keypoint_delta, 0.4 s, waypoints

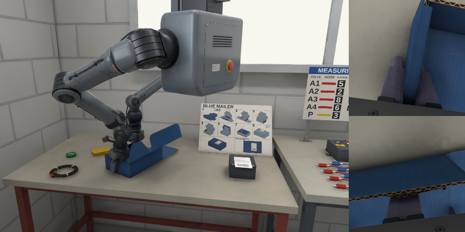R -214 563 1339, 0 100 0, 60 0 80, 0. L -294 578 1162, -29 93 22, 58 -1 81, 14. Base. Camera 599, 0 26 97, 100 0 0

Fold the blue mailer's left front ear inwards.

R514487493498500498504500505 L512523486485494505489493514 B500500500
